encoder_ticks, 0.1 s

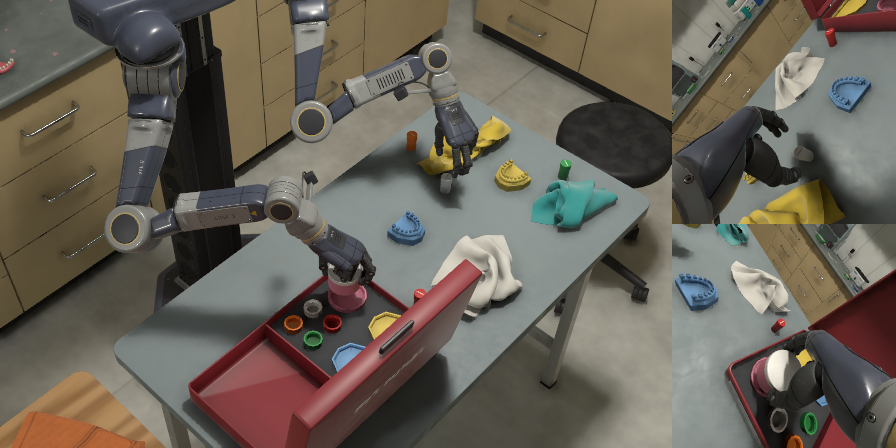R joints 53 48 -80 100 44 -68 9, 506 -137 900, -1 0 -100, 86 50 -1, 59, tips 16 11 124, 23 85 125, 6 85 125, -10 42 56, -22 42 51. L joints -38 42 84 107 -8 -97 -71, 462 268 893, 0 0 -100, -94 34 0, 59, tips 15 -10 125, 24 -84 126, 6 -84 125, -10 -40 66, -22 -39 60. Torso joints 605. Base. Camera 1280 -1025 2353, -45 50 -74, 74 67 0
2647,2595,1138,3187,2550,1278,2147,59,16,11,124,23,85,125,6,85,125,-10,42,56,-22,42,51,1610,2527,3004,3268,1961,949,1237,59,15,-10,125,24,-84,126,6,-84,125,-10,-40,66,-22,-39,60,605,0,0,2048

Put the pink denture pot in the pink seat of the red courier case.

2634,2596,1139,3157,2548,1302,2138,44,16,31,121,23,73,124,6,74,123,-10,42,57,-21,42,51,1610,2527,3005,3269,1962,949,1236,60,15,-9,125,24,-85,126,6,-84,125,-11,-40,66,-21,-39,60,606,0,0,2048
